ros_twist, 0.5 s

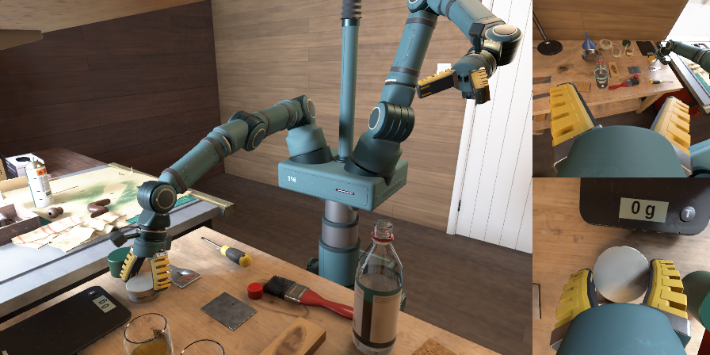R 816 -63 30, 38 10 -92, 26 -96 0, 67. L 346 398 415, 84 -27 -46, -31 -95 1, 87. Camera 1125 589 504, -71 -62 -33, -65 76 -4

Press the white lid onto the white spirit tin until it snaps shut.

right_twist: {linear: {x: 0.001, y: 0.000, z: 0.016}, angular: {x: 0.00, y: -0.01, z: -0.01}}
right_gripper: {position: 0.078}
left_twist: {linear: {x: 0.000, y: 0.000, z: 0.000}, angular: {x: 0.00, y: 0.00, z: 0.00}}
left_gripper: {position: 0.087}
